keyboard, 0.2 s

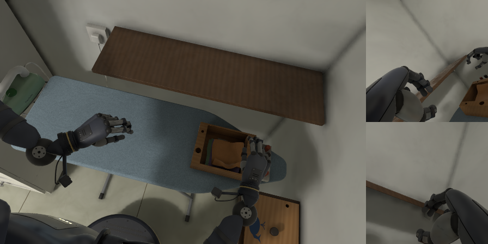R 273 763 322, 10 46 88, 30 -86 41, 33, tips 15 23 124, 24 71 126, 7 71 125, -10 41 66, -21 39 60. L -132 685 318, 66 67 34, -59 74 -31, 24, tips 15 -27 124, 23 -67 125, 7 -66 125, -10 -40 66, -21 -39 60. Base. Camera 1833, 6 88 47, 100 -7 0

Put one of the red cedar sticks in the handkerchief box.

R> d17 f1 s9 i2 e7 j3 L> x1
